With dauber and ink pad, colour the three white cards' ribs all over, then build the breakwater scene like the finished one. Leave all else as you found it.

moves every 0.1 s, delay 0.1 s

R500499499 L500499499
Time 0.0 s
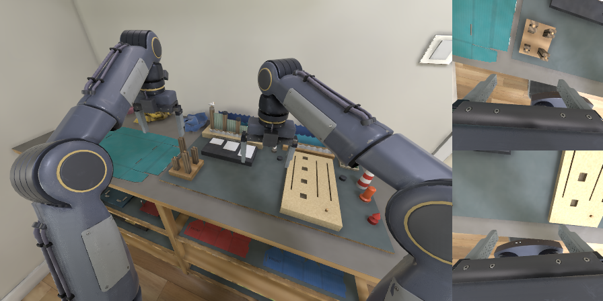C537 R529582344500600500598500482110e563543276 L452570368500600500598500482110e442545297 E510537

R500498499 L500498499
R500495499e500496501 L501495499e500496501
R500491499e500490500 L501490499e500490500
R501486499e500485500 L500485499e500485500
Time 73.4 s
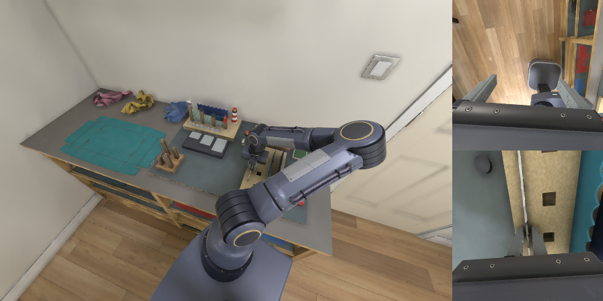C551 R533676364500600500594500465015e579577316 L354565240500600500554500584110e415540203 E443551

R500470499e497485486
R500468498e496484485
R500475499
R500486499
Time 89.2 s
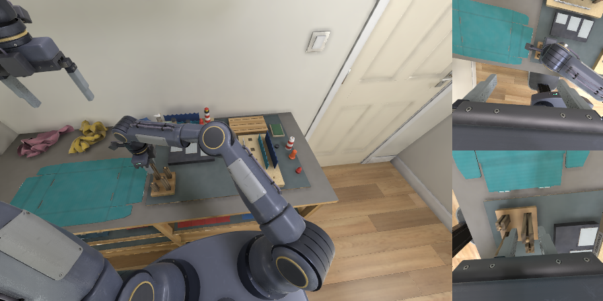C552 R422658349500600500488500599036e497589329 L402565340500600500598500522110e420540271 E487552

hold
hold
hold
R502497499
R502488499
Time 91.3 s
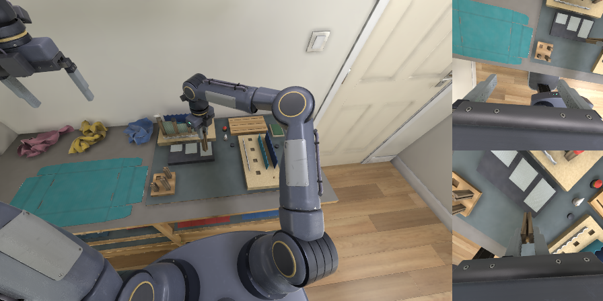C552 R480638379499600500564500577019e544569336 L402565340500600500598500522110e420540271 E487552

R551505525500520500500
R552506525501520500500e526503499
R551506525501520500500e524505500
R550505525500520500500e520506500
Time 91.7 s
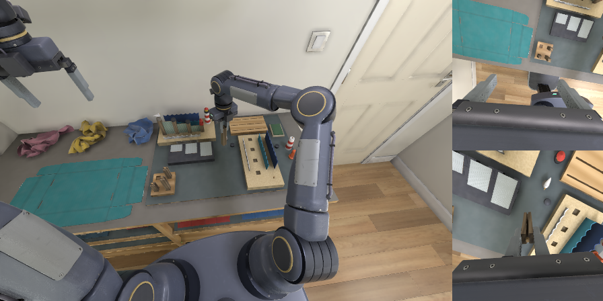C552 R501640390499600501584500555019e556568335 L402565340500600500598500522110e420540271 E487552

R552505525500521500500e518506501
R553506525500521500500e517508501
R550507524501520500500e514509502
R543510521501517499500e510512504
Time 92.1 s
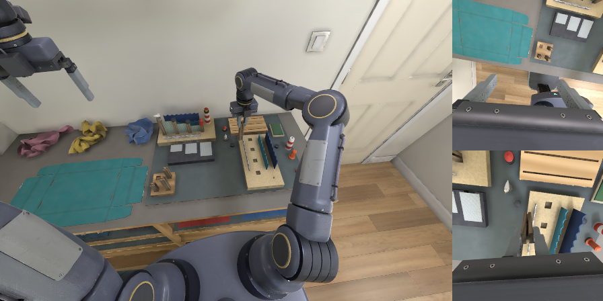C552 R523643401499600501596500527019e564570335 L402565340500600500598500522110e420540271 E487552

R533513516500513499500
R519517509500508500500
R509518504
R503511500501501500500
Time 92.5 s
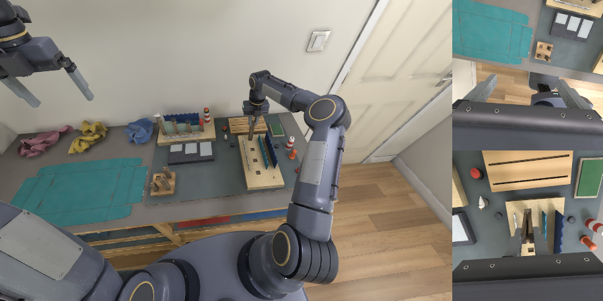C552 R535649407500600501599500511019e568575336 L402565340500600500598500522110e420540271 E487552

hold
hold
R499499499
hold
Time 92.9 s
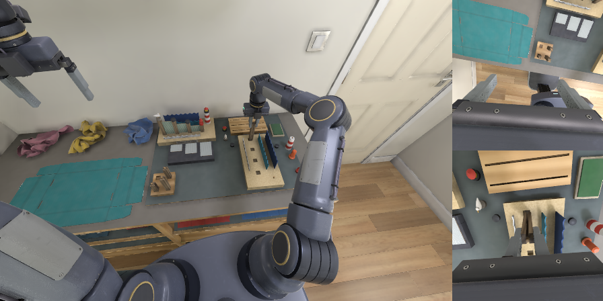C552 R535651407500600502599500510019e568576336 L402565340500600500598500522110e420540271 E487552

hold
hold
R498499498
hold
R499499499
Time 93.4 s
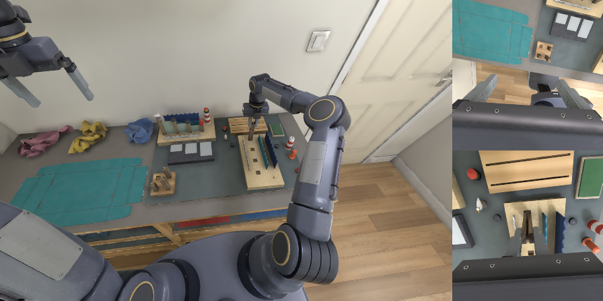C552 R534651407500600502599500510019e568576337 L402565340500600500598500522110e420540271 E487552

hold
hold
R500500500499500500500
R500501501
R500503502499501500500
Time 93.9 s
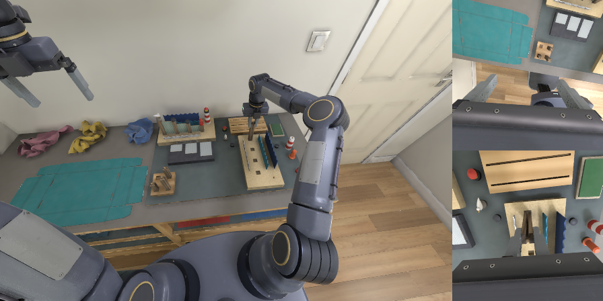C552 R534652407500600501599500510019e568576337 L402565340500600500598500522110e420540271 E487552

R500503502499501500500
R500503501
R500504500
R500505499
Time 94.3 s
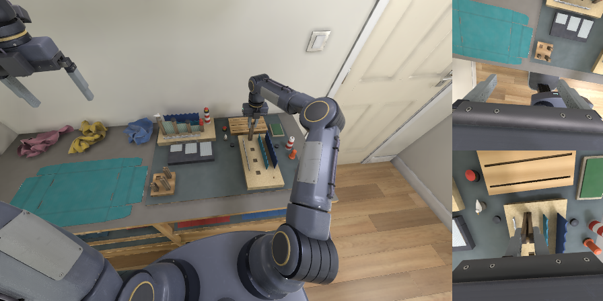C552 R534653408500600499600500509019e566578338 L402565340500600500598500522110e420540271 E487552

R500505499
R500505499
R500504499
R500503499
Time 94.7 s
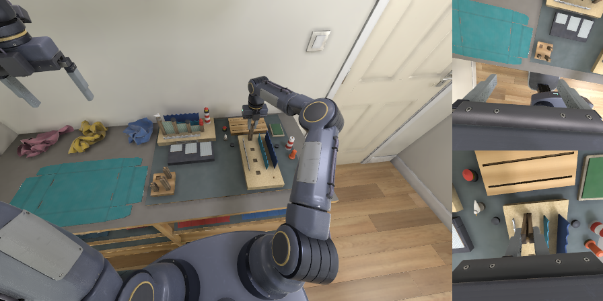C552 R534656408500600499600500509019e566579339 L402565340500600500598500522110e420540271 E487552

hold
hold
R500500499500500500513
hold
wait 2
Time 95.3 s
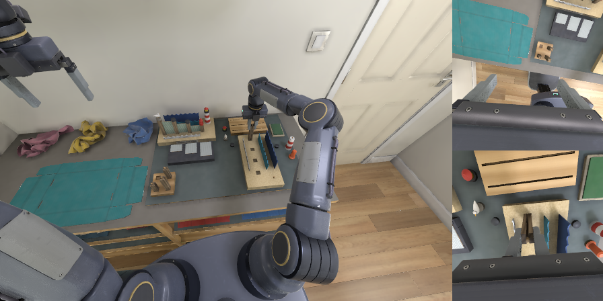C552 R534656408500600499600500509022e566580339 L402565340500600500598500522110e420540271 E487552

R501498499
R501490499
R500480498
R496471497500499500500
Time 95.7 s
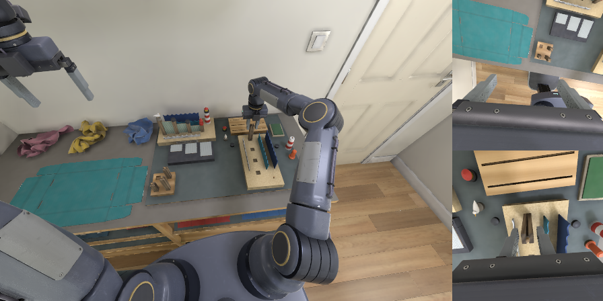C552 R535655408500600499600500509032e566579339 L402565340500600500598500522110e420540271 E487552

R492470493500496500504
R480477485500490500500
R467488475500485500500e497487494
R459497469500481500500e496489495
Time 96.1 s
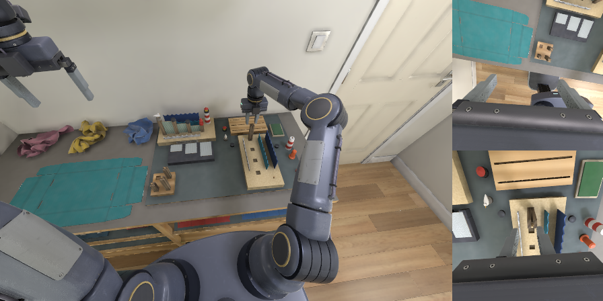C552 R530645405500600499599500516032e565574336 L402565340500600500598500522110e420540271 E487552

R457501466500480500500e493491496
R456503466500480500500e490494498
R455503466500479500500
R455503466500479500500
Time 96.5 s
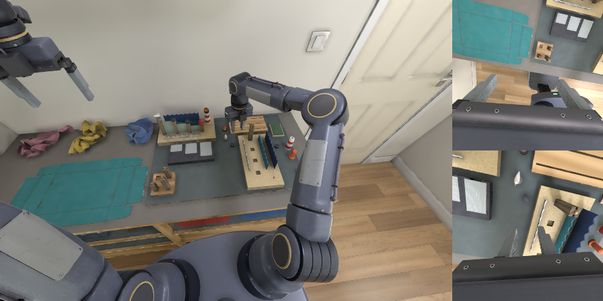C552 R513645392500600500590500543036e562569334 L402565340500600500597500522110e420540271 E487552

R455503466500479501500
R456503466500479501500
R455503466500479500500e479503505
R455503466500479500500
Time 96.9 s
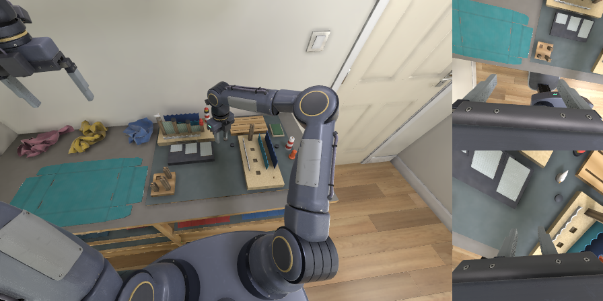C552 R494646379500600500573500568036e556567334 L402565340500600500598500522110e420540271 E487552

R456503466500479500500
R456503466500479501500
R456502466500480501500
R456503467500480500500e468509503
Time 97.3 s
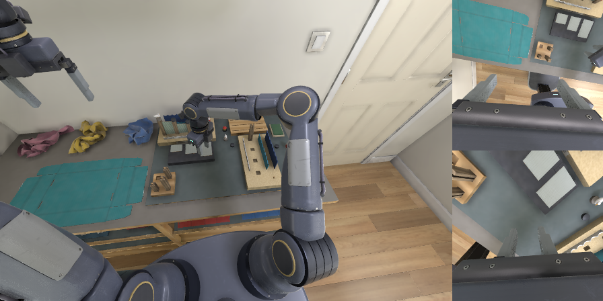C552 R475648364500600500549500587036e545569336 L402566340500600500598500522110e420540271 E487552

R456503467500480500500e466511502
R456503466500479500500e464511500
R457503467500479500500
R457503467500479501500
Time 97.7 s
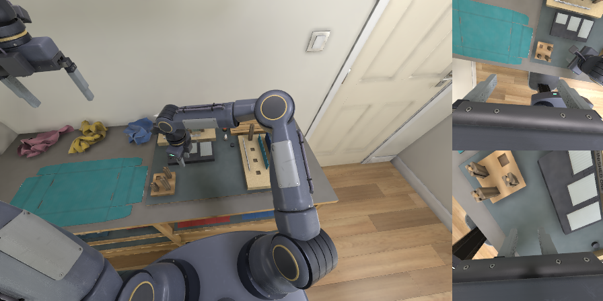C552 R456649351500600500521500598036e531572336 L402565340500600500598500522110e420540271 E487552

R459503469500481501500
R467502474500484501500
R477501481500489500500
R489500490500495500500
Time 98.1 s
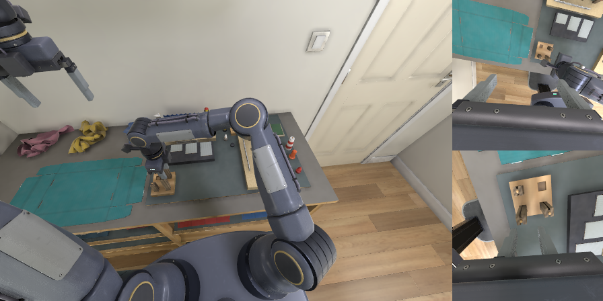C552 R439651338500600500493500600036e516576333 L402565340500600500598500522110e420540271 E487552

hold
hold
R502499500
hold
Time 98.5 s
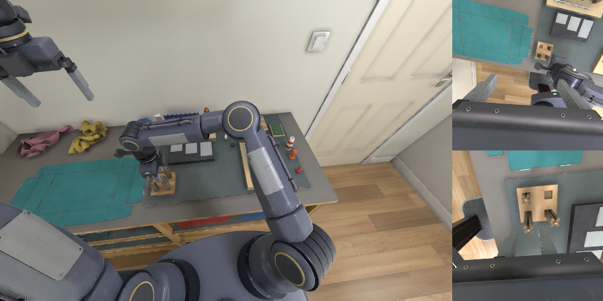C552 R436651336500600500488500599036e512576332 L402565340500600500598500522110e420540271 E487552

hold
R502499500
R503499500
hold
hold
